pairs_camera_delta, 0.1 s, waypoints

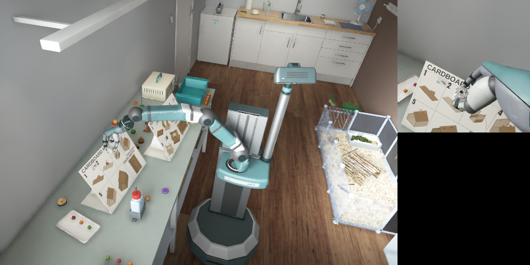R -460 82 1468, -18 94 28, -95 -23 19, 15, tips 15 26 124, 15 66 125, 7 45 63. Base. Camera 2074, 8 -80 -60

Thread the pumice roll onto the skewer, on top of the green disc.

position x=+0 y=+0 z=+1 grip=-15 thumb thumb_x=+1 thumb_y=+13 thumb_z=-3 index index_x=+2 index_y=-12 index_z=-3 middle middle_x=+0 middle_y=+0 middle_z=+0 | base forward=-103 left=+0 turn_left=+0.1
